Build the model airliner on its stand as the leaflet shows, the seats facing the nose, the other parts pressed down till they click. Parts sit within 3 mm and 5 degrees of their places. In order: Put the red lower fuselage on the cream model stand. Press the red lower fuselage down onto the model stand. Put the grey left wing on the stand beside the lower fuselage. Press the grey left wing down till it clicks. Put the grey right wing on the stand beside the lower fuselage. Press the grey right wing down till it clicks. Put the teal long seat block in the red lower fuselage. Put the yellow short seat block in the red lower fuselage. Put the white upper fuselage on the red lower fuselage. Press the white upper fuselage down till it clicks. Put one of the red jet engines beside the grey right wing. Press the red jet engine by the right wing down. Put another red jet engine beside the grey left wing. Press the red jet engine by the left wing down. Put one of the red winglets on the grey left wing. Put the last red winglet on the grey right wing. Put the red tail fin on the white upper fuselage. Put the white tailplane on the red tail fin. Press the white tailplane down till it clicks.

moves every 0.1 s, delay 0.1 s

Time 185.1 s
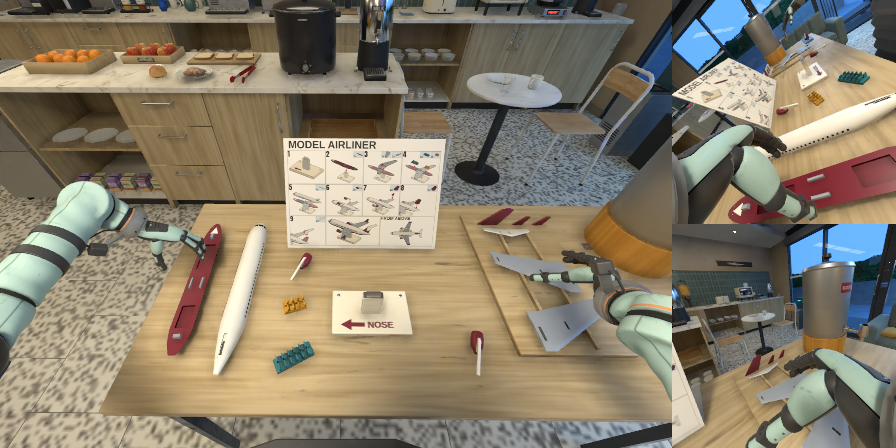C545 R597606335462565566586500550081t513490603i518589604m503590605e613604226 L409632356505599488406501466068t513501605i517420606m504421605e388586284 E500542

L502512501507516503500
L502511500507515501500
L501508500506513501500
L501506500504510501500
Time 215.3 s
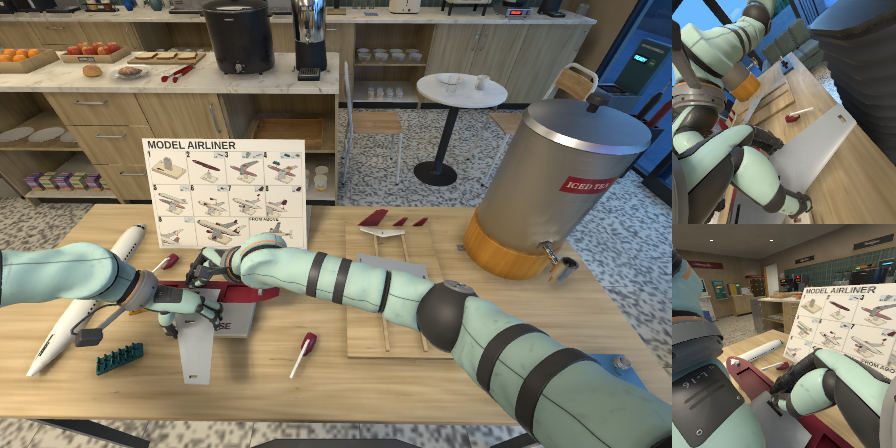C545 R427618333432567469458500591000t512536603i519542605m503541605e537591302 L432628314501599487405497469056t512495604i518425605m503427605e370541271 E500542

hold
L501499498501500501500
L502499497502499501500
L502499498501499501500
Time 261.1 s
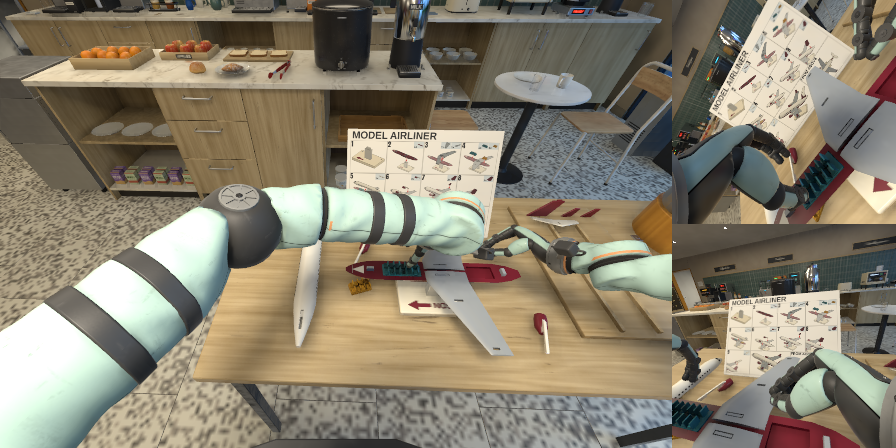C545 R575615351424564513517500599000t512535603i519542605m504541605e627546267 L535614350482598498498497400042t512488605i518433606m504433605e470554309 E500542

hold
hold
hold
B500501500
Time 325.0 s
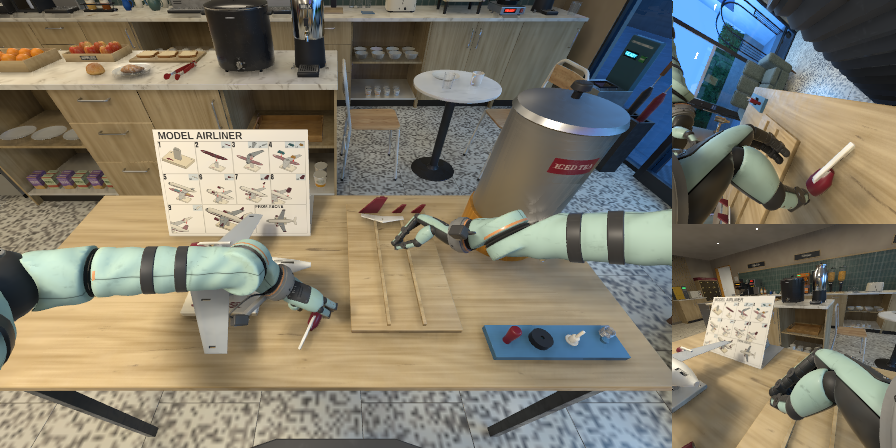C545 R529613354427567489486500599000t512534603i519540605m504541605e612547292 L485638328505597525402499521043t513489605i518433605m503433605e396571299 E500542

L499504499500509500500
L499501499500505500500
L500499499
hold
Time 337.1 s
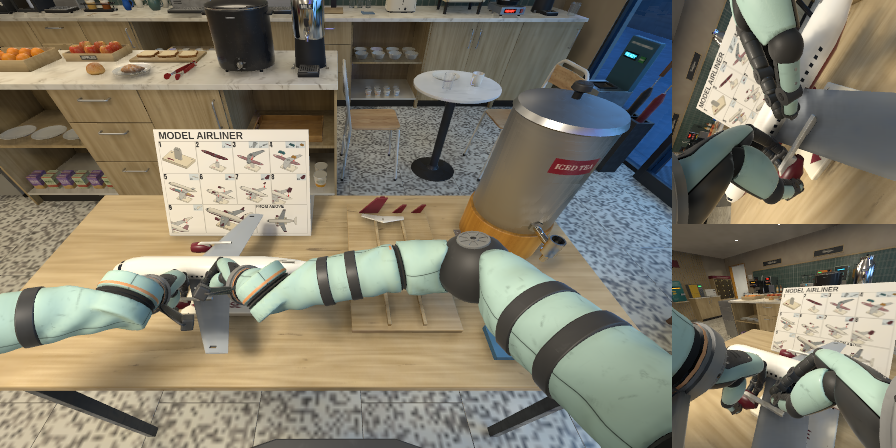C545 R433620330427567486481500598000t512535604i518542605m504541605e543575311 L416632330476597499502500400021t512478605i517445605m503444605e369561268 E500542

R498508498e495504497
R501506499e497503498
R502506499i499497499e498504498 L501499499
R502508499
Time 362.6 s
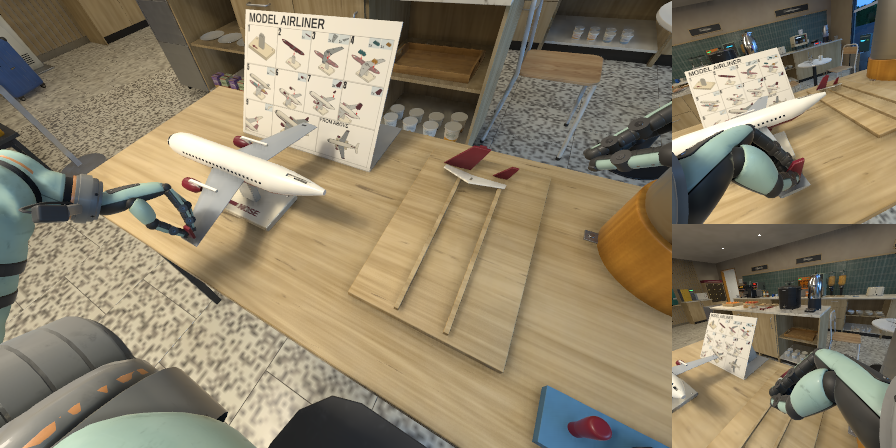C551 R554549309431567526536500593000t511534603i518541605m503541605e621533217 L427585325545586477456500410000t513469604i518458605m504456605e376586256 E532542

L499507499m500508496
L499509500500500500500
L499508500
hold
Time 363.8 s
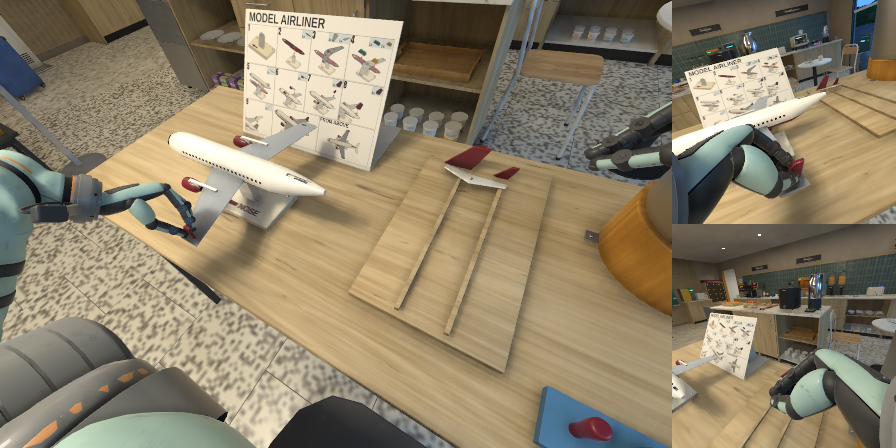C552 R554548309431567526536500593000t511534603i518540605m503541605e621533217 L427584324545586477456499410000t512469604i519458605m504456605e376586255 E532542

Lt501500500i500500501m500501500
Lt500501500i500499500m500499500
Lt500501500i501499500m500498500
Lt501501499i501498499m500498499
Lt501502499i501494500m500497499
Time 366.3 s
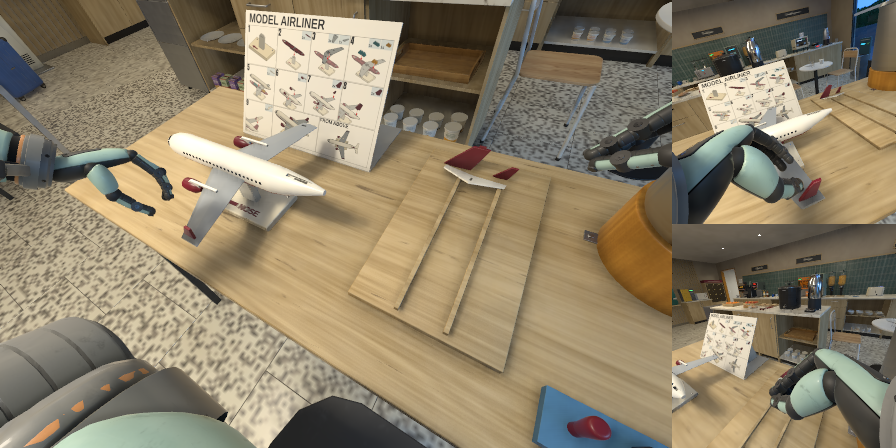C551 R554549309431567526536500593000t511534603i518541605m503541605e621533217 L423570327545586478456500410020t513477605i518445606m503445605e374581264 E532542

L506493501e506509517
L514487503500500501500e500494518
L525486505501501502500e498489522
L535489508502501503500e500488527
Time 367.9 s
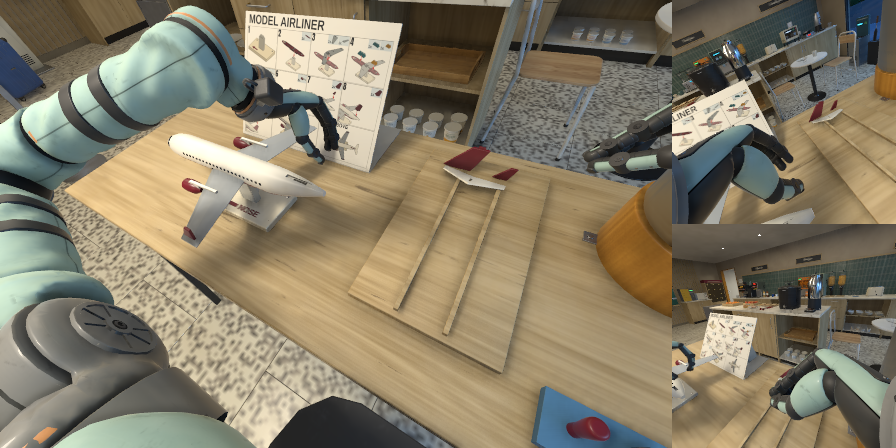C551 R554549309431567526536500593000t511534603i518540605m503541605e621533217 L488567346532593482453499412022t512478605i518444606m503444605e393547317 E532542

L552505513502501501500e556523536
Ri501501500 L552506512503501501500e558521529
L552507512503501502500
L552508511502501502500
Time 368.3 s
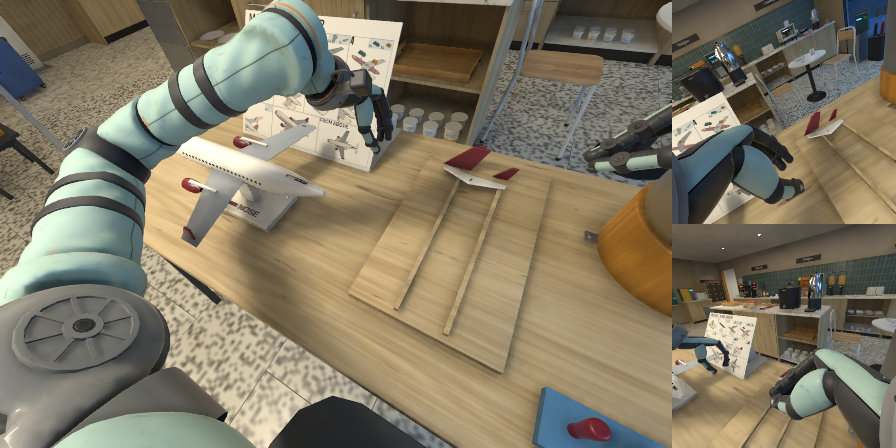C551 R554549308431567526536500593000t511534603i518540605m503541605e621533216 L510571352528594483452499412022t512478605i518444606m503444605e416555333 E532542

Ri500502500 L552509511502500502500
L551510512503500502500
L550512512503501502500
L550513512503501502500
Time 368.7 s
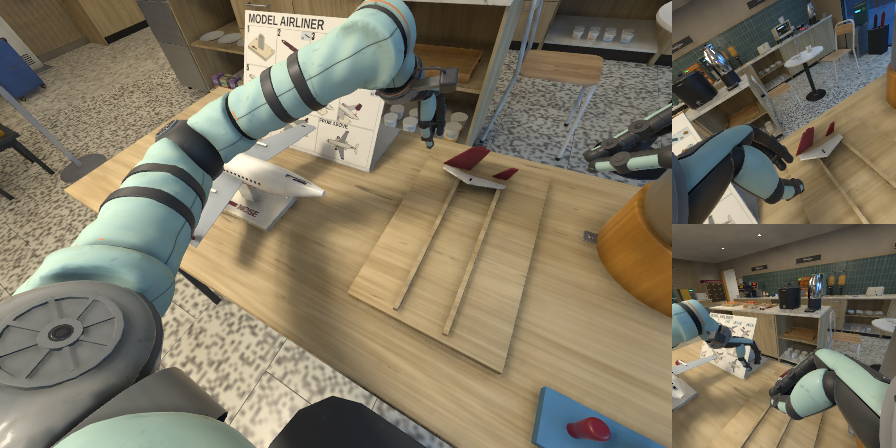C551 R554549308431567526536500593000t511534603i519540605m503541605e621533217 L532575358524596485451499413022t512478605i518444606m503444605e440559338 E532542

L550514511503500501500
L549516511503500501500
L547518511503501502500
L543520509503501502500
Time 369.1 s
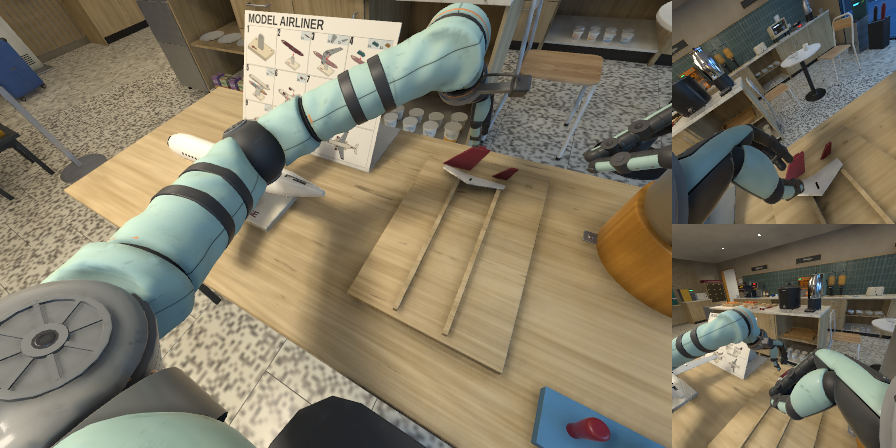C551 R554549308431567526536500593000t511534603i518540605m503541605e620533216 L557583365520597488450499413022t512478605i518444606m503444605e468561335 E532542

L536521507503501501500
L527521505503501501500
L518520503502500501500
Rt500502499 L509517501502500501500
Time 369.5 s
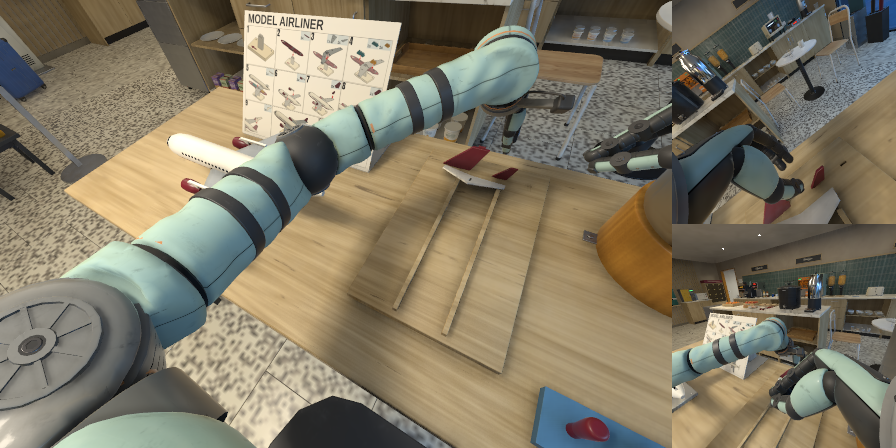C551 R554549308431567526536500593000t511534603i518540605m503541605e620533216 L570591369516598490449499414022t512478605i518444606m503444605e480561330 E532542

L503510499
L500504499
L499500499
hold
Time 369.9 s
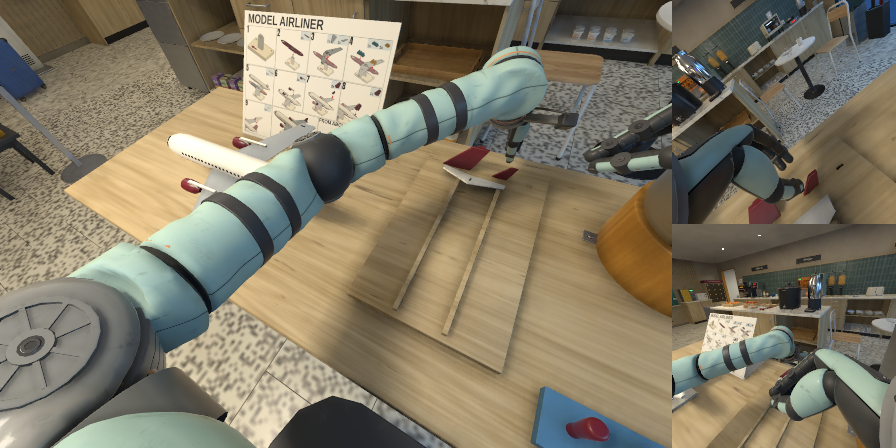C551 R554549308431567526536500593000t511534603i518540605m503541605e620533216 L573597369515598491449500414022t512478605i518444606m503444605e484562328 E532542

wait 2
Ri500501500
L497498499
Rt501503499
hold
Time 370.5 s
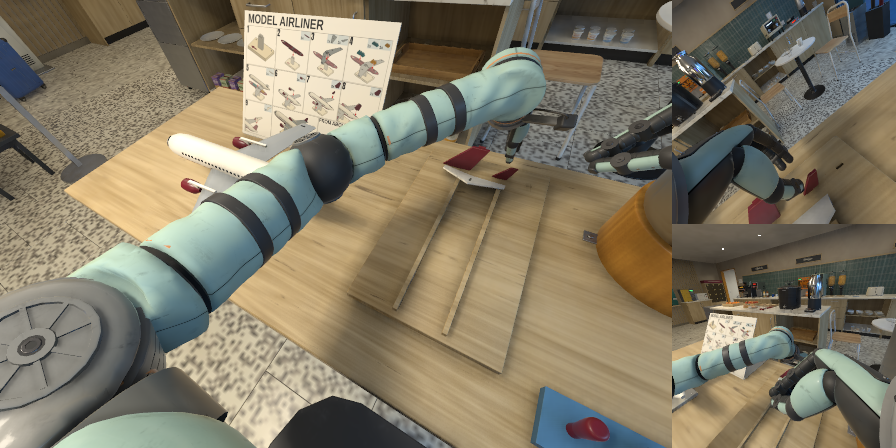C551 R554549308431567526536500593000t511533603i518540605m503541605e620533216 L573597369515598491449500414022t512478605i518444606m503444605e484562328 E532542

hold
L500509499
L501520499500501500500
L501522498
L500518498
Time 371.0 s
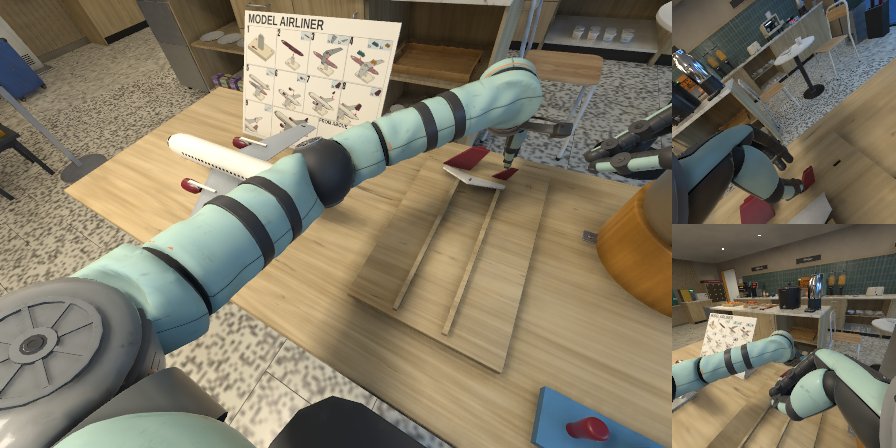C551 R554549308431567526536500593000t511534603i518540605m503541605e620533216 L574602369515598491449500414022t512478605i518444606m503444605e484564327 E532542

L500513498
L500510498
L499507498
L499503499
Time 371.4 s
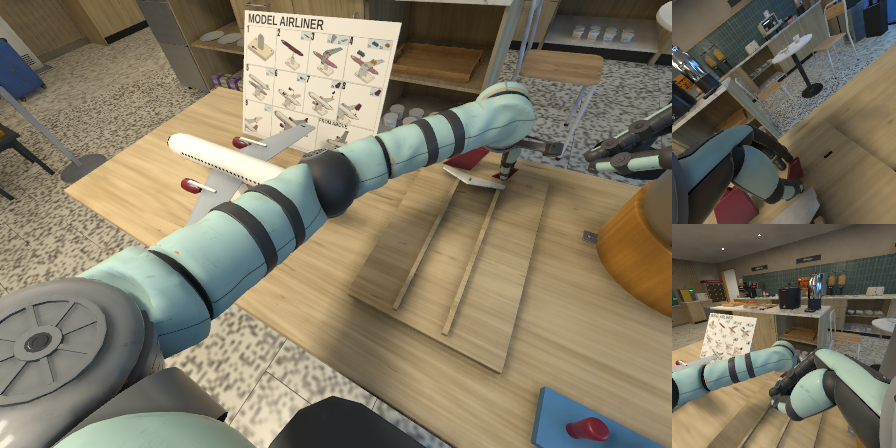C551 R554549308431567526536500593000t511534603i518540605m503541605e620533216 L574609369515598491448500414022t512478605i518444606m503444605e485567326 E532542

hold
L498498499
hold
hold
Lt500496500i500504500m500503500
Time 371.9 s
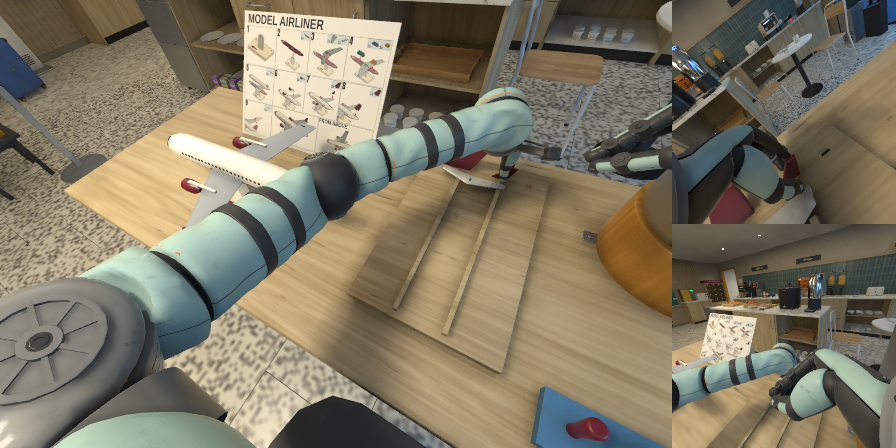C551 R554549308431567526536500593000t511534603i518540605m503541605e620533216 L574610369515598491448500414022t512478605i518444606m503444605e485568326 E532542

Lt500494500i500506500m500505500
Lt500494500i500506500m500505500
Lt500494500i500506500m500506500
Lt500494500i500506500m500506500
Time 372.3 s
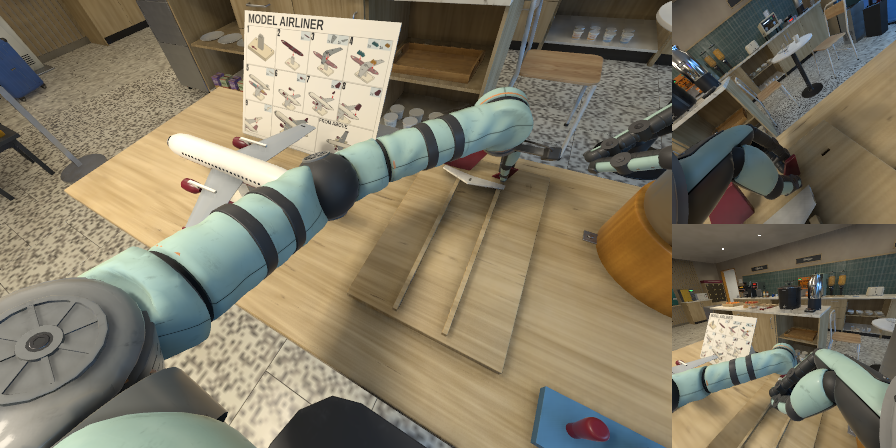C551 R554549308431567526536500593000t511534603i518540605m503541605e620533216 L574610369515598491448500414010t513472605i518450606m503449606e485568326 E532542

Lt500495500i500506500m500506500
Lt500494500i500507500m500506500
Lt500498499i500503499m500501499
Lt501493498i499505498m500501499
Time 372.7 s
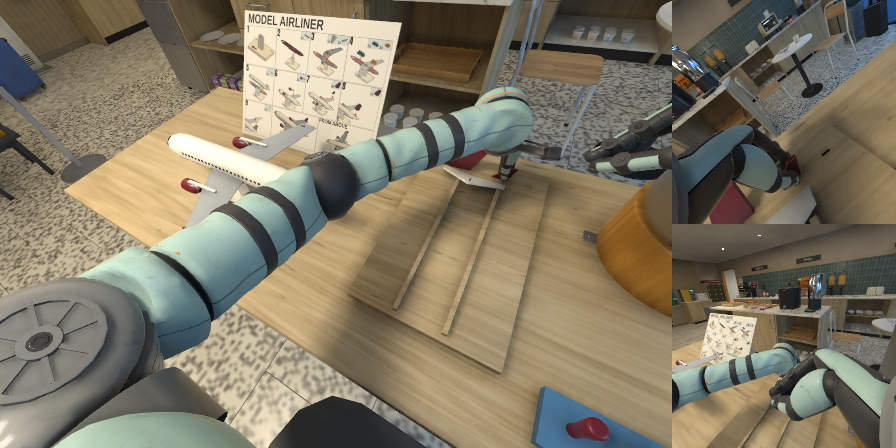C551 R554549308431567526536500593000t511534603i518540605m503541605e620533216 L574610369515598491448500414002t513469606i518454607m503454606e485568326 E532542

Lt501489496i499506497m500502498
Lt502486495i499504497m500503498
L498497499
L498495499t502488496i500505497
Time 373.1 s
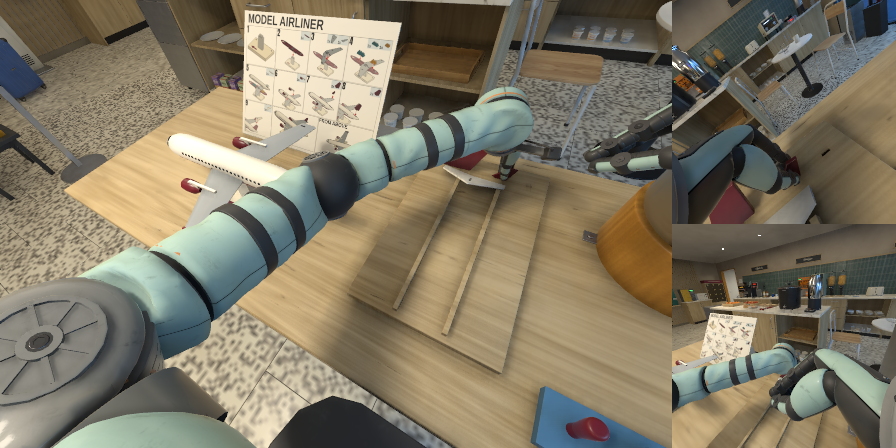C551 R554549308431567526536500593000t511534603i518540605m503541605e620533216 L574610369515598491448500414001t512468605i517455606m503454605e485568326 E532542

L498492499i500507497
L499489499
L499485499
L498482499
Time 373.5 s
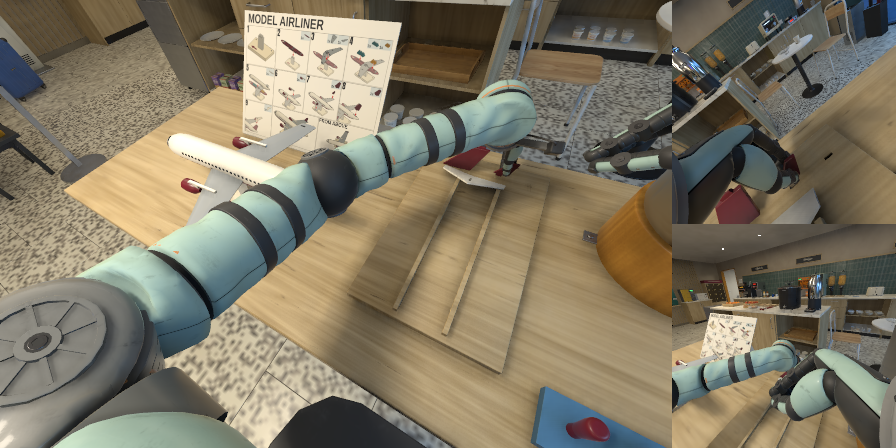C551 R554549308431567526536500593000t511534603i518540605m503541605e620533216 L574607369515598491448500414001t513467604i518454606m503453605e485567326 E532542

L498479499
L498477499
L499479498
L499483499
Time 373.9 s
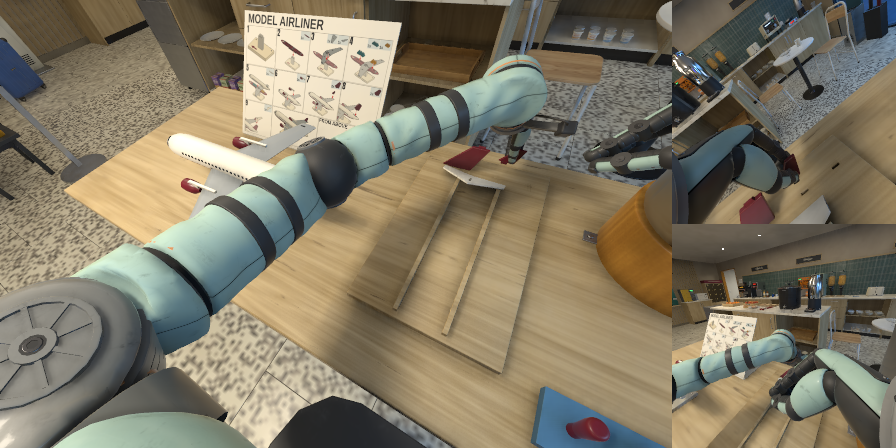C551 R554549308431567526536500593000t511534603i518540605m503541605e620533216 L574598369515598491448500414001t513467604i518454606m503453605e485564327 E532542

L498490500
Ri500501500 L498496499
hold
hold
L496489500
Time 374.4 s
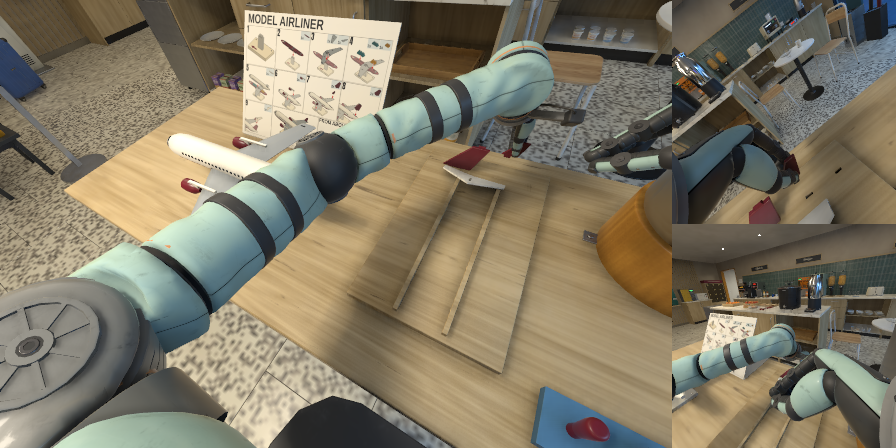C551 R554549308431567526536500593000t511534603i518540605m503541605e620533216 L574595369515598491448500414001t513467604i518454606m503453605e485562327 E532542

L492478501
L482472503
L472470506e477491514
L462471509e469492516
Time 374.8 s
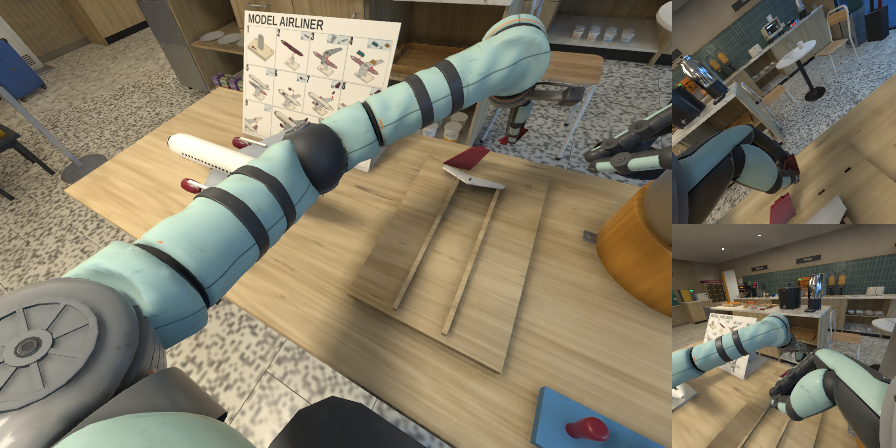C551 R554549308430567526535500593000t511534603i518540605m503541605e620533216 L569586370515598491448501414001t513467604i518454606m503453605e482559330 E532542

L455474512500500500500e463495515
L451479513
L449483513500500500500
L448486513
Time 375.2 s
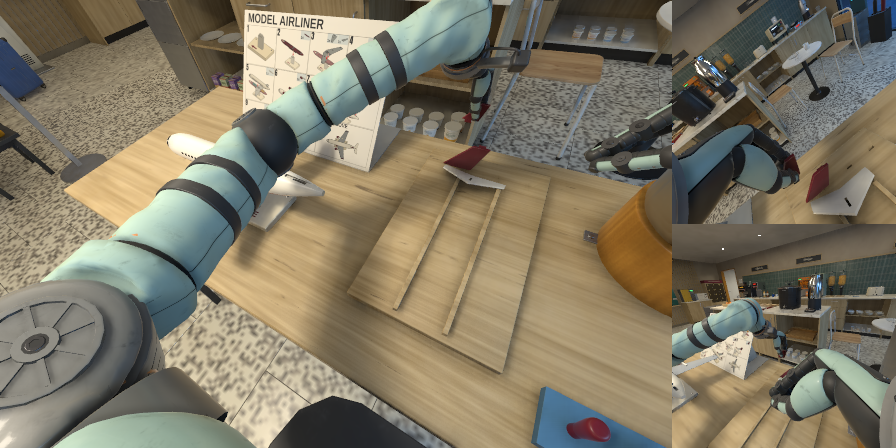C551 R554549308430567526535500593000t511534603i518540605m503541605e620533216 L547575376516598493449502414001t513467604i518454606m503453605e460557338 E532542

L447488513500500501500
L447491513t500490497i499508497
L448492514
L448494514500500500500
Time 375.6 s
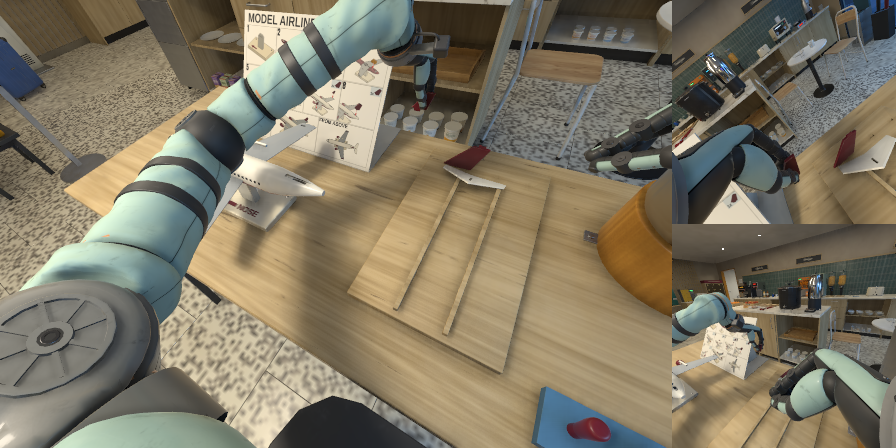C551 R554549308430567526535500593000t511534603i518540605m503541605e621533216 L527572381516599493449502414001t512467605i518454606m503453605e446557339 E532542

L447496513
L447498513
L448500513
L448502514
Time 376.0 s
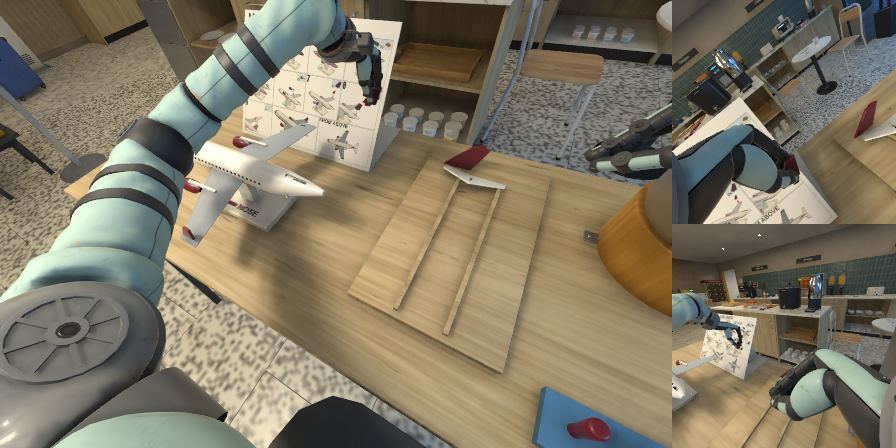C551 R554549308431567526535500593000t511534603i518540605m503541605e621533216 L504571388516599493449503414001t512467605i517454606m503453605e427556336 E532542

L449504513501500501500
L452508512
L455511511
L464513509
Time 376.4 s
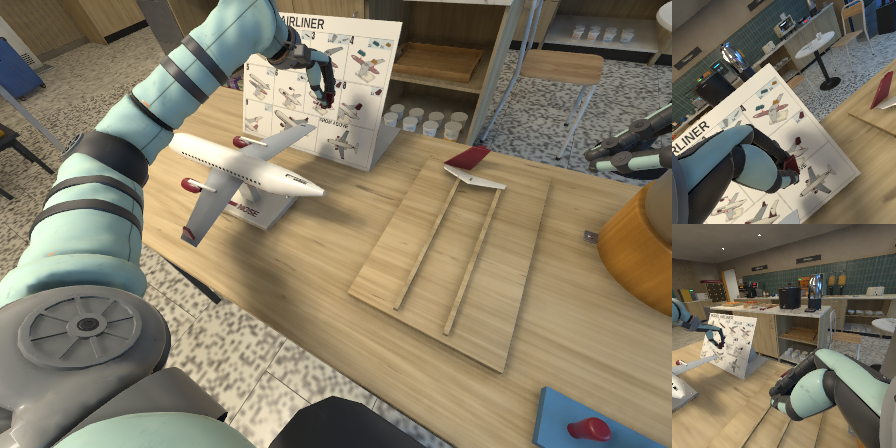C551 R554549308431567526535500593000t511534603i518540605m503541605e621533216 L482574394516599494449503414001t512467605i517454606m503453605e412555331 E532542

L473515506
L483515503501499500500
L492513501
L498506500
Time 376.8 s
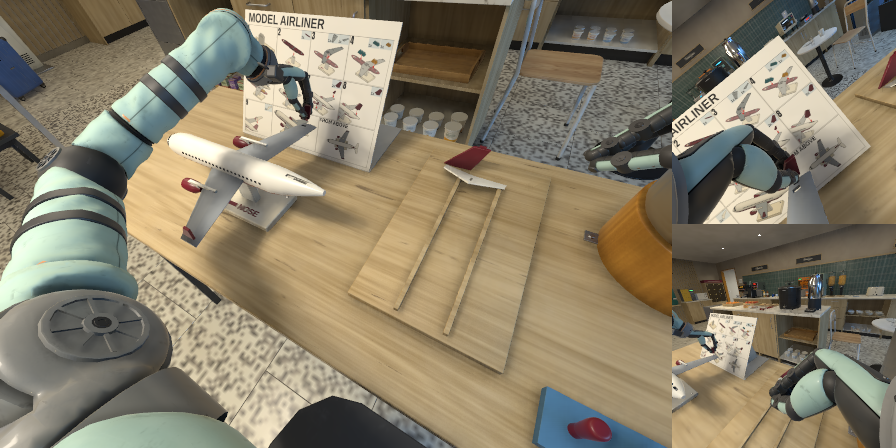C551 R554549308431567526536500593000t511534603i518540605m503541605e621533216 L471582397516599495449504414001t512467605i517454605m503453605e404558326 E532542

L500501499
hold
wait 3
L501498498
L502498498
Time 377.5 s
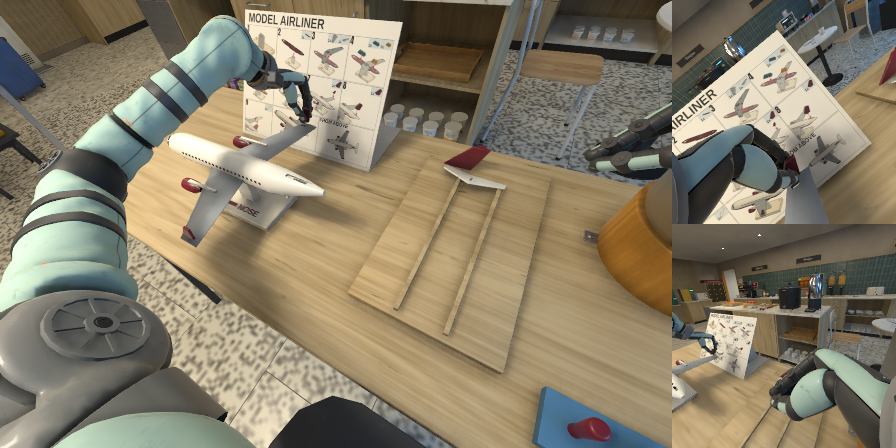C551 R554549308431567526536500593000t511534603i518540605m503541605e621533216 L471583397516599495449504414001t512467605i517454605m503453605e404558326 E532542

Ri500501500
hold
hold
L499499497499503500500
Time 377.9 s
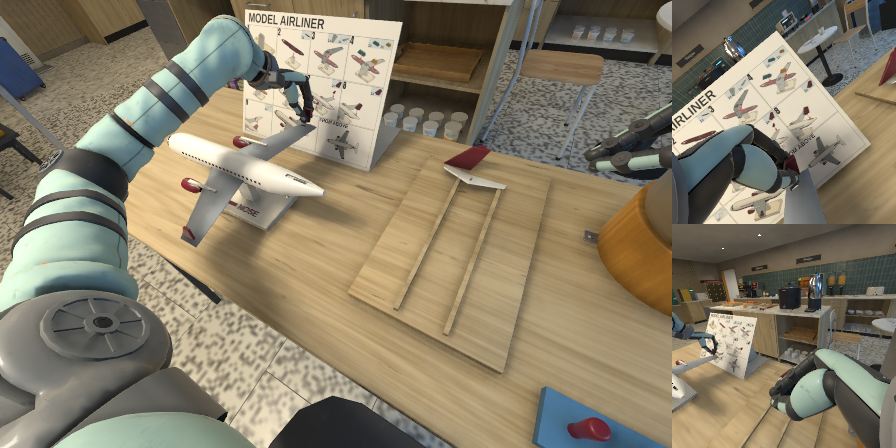C551 R554549308431567526536500593000t511534603i518540605m503541605e621533216 L472583397516599495449504414001t512467605i517454605m503453605e404558326 E532542

L499500497499504500500
L499500498499503500500
L499501499
L500501499500500501500
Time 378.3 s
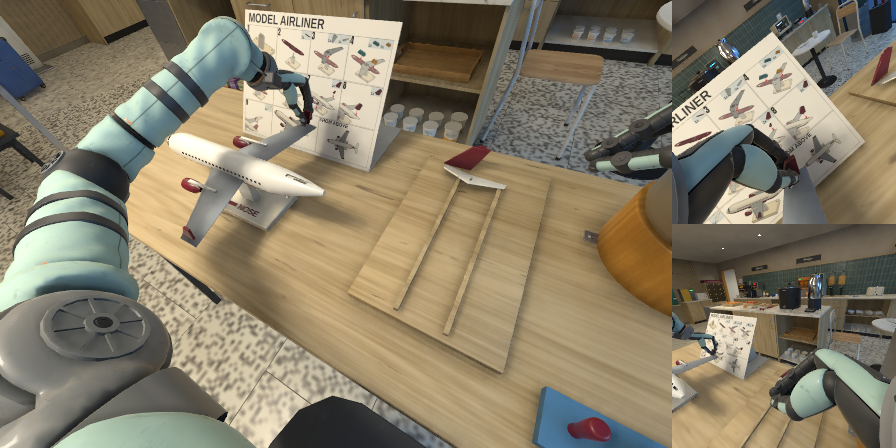C551 R554549308431567526536500593000t511534603i518540605m503541605e621533216 L471584396515599493445502416001t512467605i517455605m503453605e405559326 E532542

L500501499
L500501499
L500501499
L500500499
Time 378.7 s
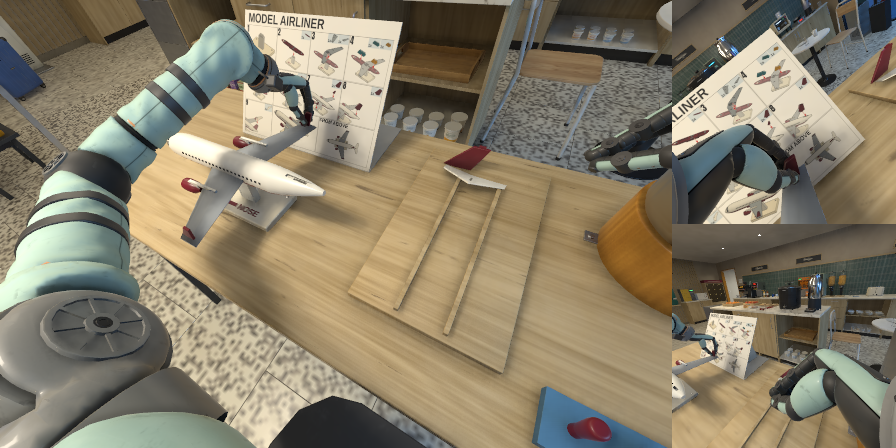C551 R554549308431567526536500593000t511534603i518540605m503541605e621533217 L471585396515599493446502416001t512467605i517454606m503454605e405559326 E532542

hold
hold
L500499499t502483492i500512495m501505498
L500500498t503475487i499517492m501507497
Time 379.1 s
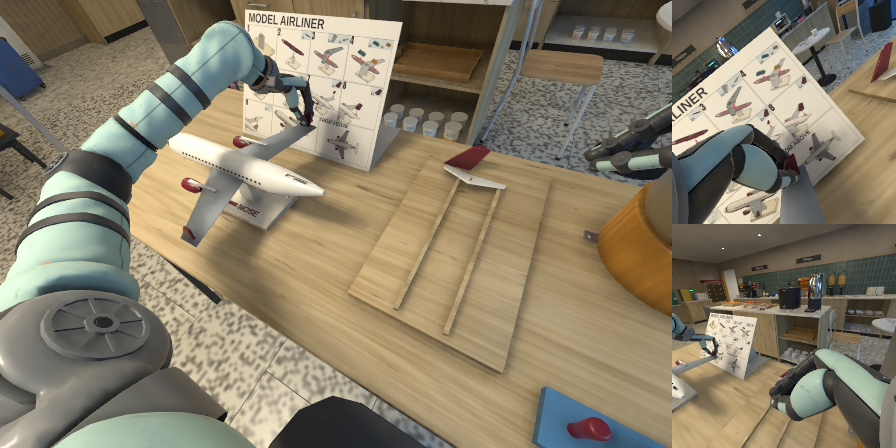C551 R554549308431567526536500593000t511534603i518540605m503541605e621533216 L471585396515599493446502416001t512467605i517454606m503454605e405559326 E532542

L500501498t503474487i498518492m501508497
L500503499i497518491
L500506499m500508496
L500508499
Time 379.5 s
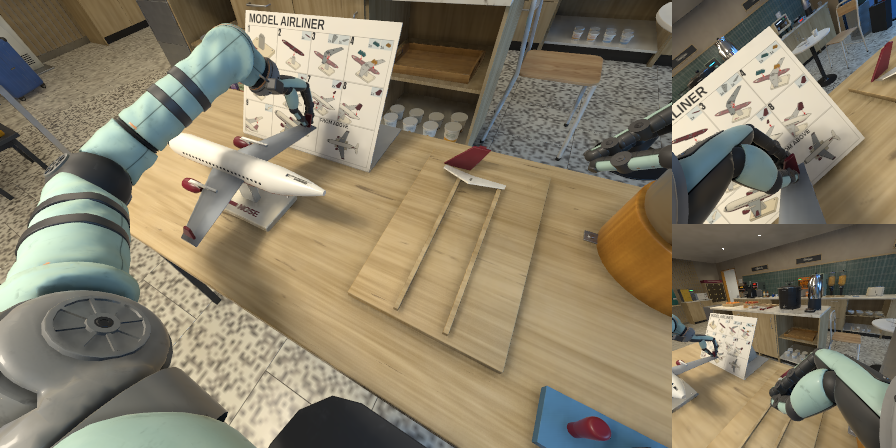C551 R554549308431567526536500593000t511534603i518540605m503541605e621533217 L471586397515599493446502416000t513466604i519455606m504454605e405560326 E532542

L500508499
Ri501501500
L500501500
L500496499
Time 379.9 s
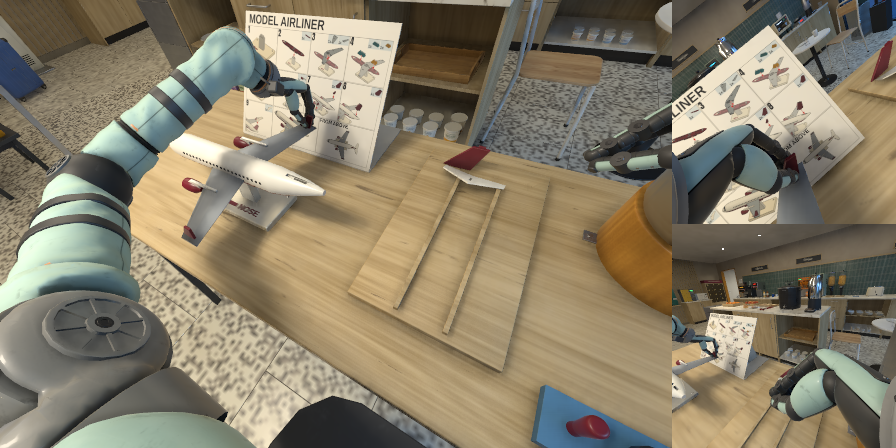C551 R554549309431567526536500593000t511534603i518540605m503541605e621533217 L471586397515599493446502416000t513467604i519455605m504454604e405560326 E532542

L500494499
L500493499
hold
hold
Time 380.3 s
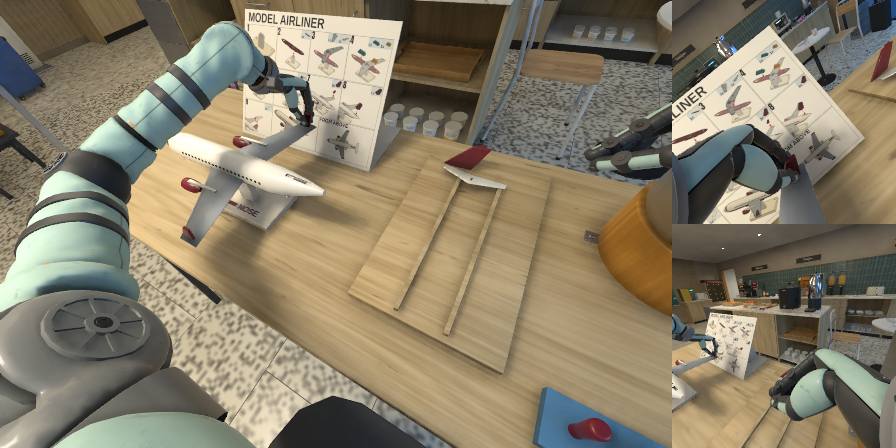C552 R554549308431567526536500593000t511534603i519540605m503541605e621533216 L471585396514599493446502416000t513467604i519456605m504454605e405559326 E532542

hold
Lt502486494i498509496m500504498
Lt500499500i500501500m500501500
Lt500501500i500499500m500499500
Lt500501500i501498500m500498500
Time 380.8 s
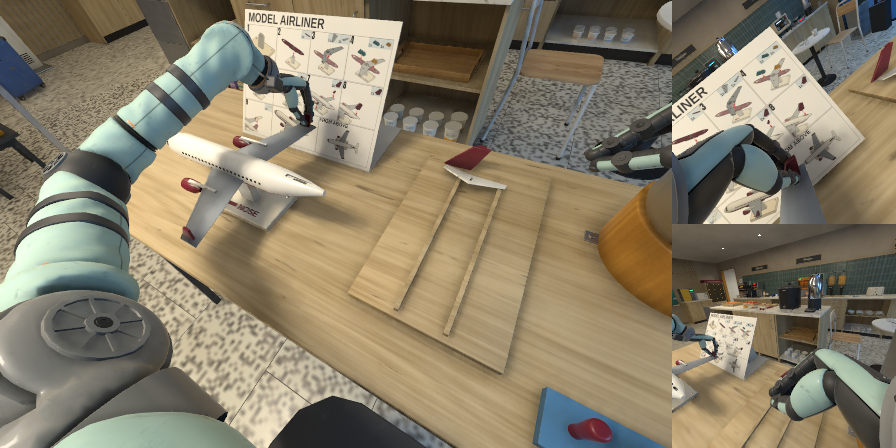C552 R554549308431567526536500593000t511534603i519540605m503541605e621533216 L471585396515599493446502416002t512469605i519454606m503454605e405559326 E532542

Lt500501499i500498499m500497499
Lt500502500i500497500m500497500
Lt501508500i500491500m500492500
Lt501507500
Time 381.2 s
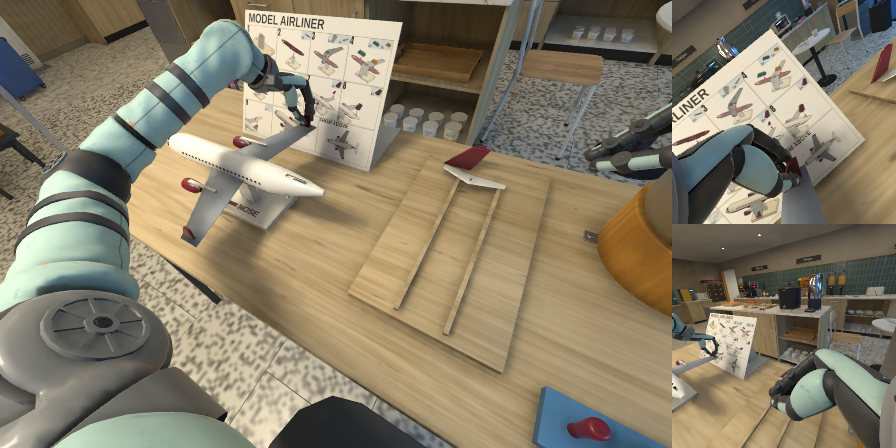C551 R554549308431567526536500593000t511534603i519540605m503541605e621533216 L471584396515599493446502416007t512471605i519452605m503451605e405559326 E532542

Li499494500
Lt500502500
hold
Ri500501500
hold
L499496499
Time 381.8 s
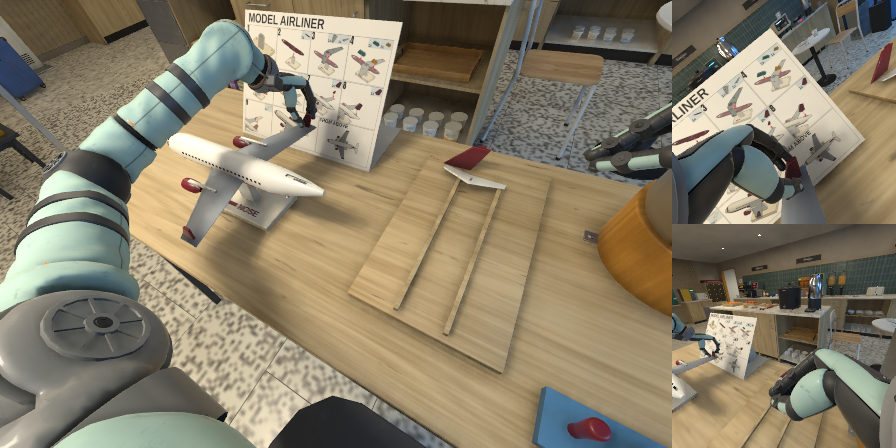C551 R554549308431567526536500593000t511534603i519540605m503541605e621533216 L471585396515599493446502416020t513477605i518444605m503444605e405559326 E532542

L499491499
L498485499
L498480499
L498475500
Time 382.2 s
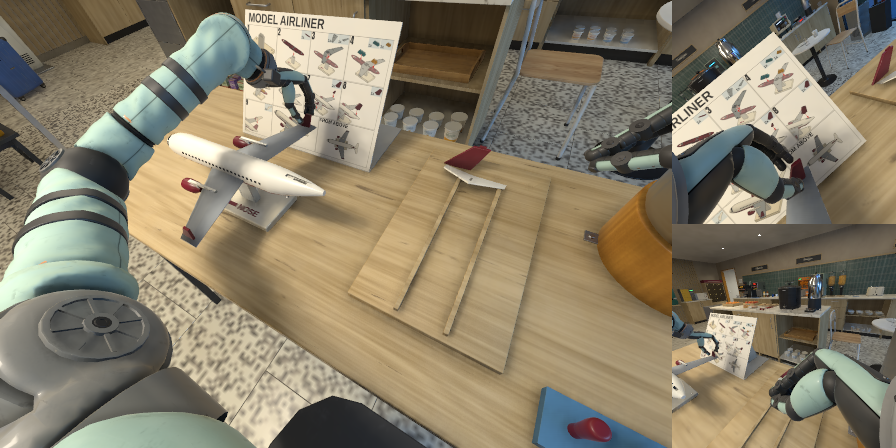C551 R554549308431567526536500593000t511534603i519540605m503541605e621533216 L471581396514599493446502416020t513477605i518444605m503444605e405557326 E532542

L498474500
L498477499
L499484499
L500492499
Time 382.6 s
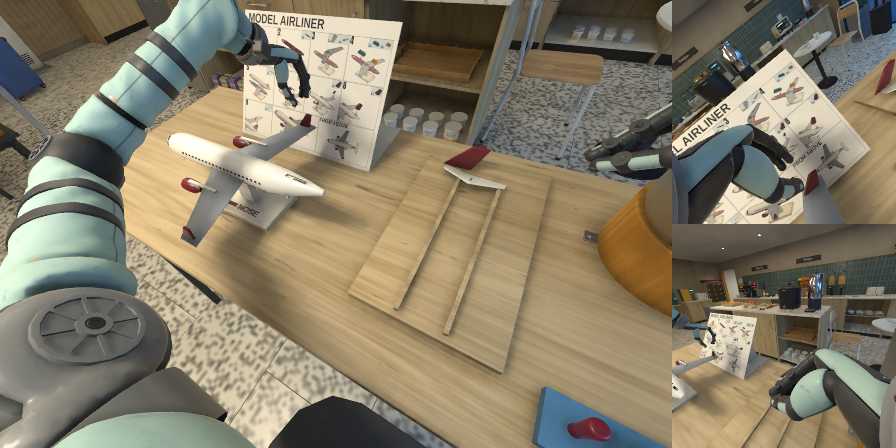C551 R554549308431567526536500593000t511534603i519540605m503541605e621533216 L470572397515599493446502416020t513477605i518444605m503444605e406553327 E532542

hold
Ri500502500
hold
R497499493
R491499483
